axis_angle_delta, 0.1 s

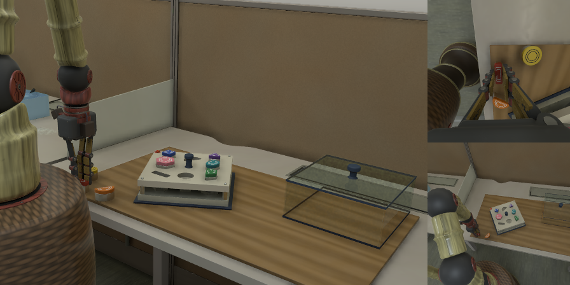R 311 319 44, 1 0 -100, 93 36 1, 17. Base. Camera -144 -891 564, 57 76 -31, 81 -58 4

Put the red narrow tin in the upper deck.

position: 0.0 -0.1 0.0; gripper: 1.0
base: 0.0 0.0 0.0
